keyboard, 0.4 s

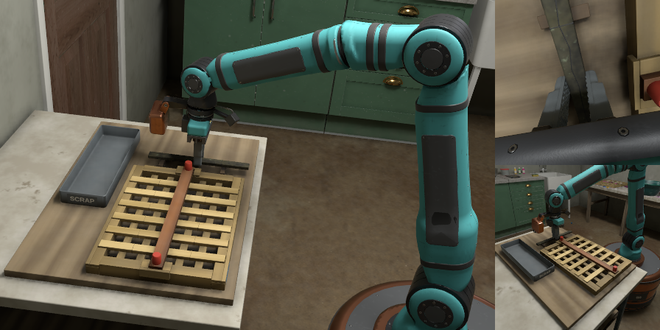R -58 822 1359, 0 100 0, -10 0 -99, 21. Camera 1621, 4 52 85, 100 -8 0

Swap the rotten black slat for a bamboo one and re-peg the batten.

> a21 r52 s3 e8 x21
